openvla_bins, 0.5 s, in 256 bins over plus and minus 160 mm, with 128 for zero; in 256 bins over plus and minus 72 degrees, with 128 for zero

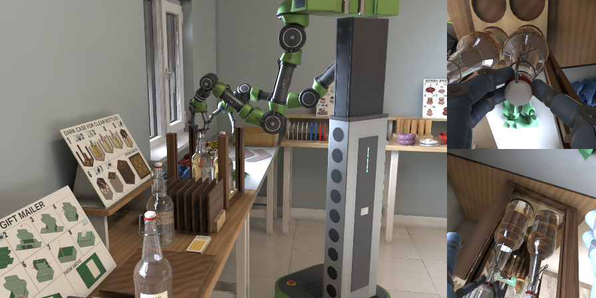R -14 -116 2213, -27 94 -22, 95 29 8, 126, tips 0 -75 145, 12 74 146, -12 74 146. L -110 -88 1996, 8 98 18, -88 -1 47, 16, tips 0 17 144, 12 -15 147, -12 -17 147. Base. Camera 1414, -1 -98 -21

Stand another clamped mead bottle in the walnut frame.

128 128 128 128 128 128 255 128 128 128 128 128 128 128 128 128 126 136 130 128 129 128 3 128 128 128 128 129 127 128 130 127 128 128 128
